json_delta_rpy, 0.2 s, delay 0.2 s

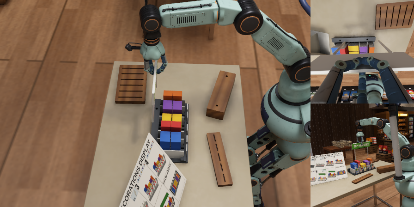R 574 114 322, -2 -1 -100, -52 -85 2, 4, tips 0 -7 146, 6 2 145, -14 8 147. Base. Camera 462 1214 1389, 7 -65 -75, -100 -7 -2

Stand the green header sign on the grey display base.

{"arm": {"position": {"x": -1.5, "y": 19.1, "z": -21.8}, "rotation": {"roll": -0.1, "pitch": -0.2, "yaw": 0.4}, "grip": 0.00}}
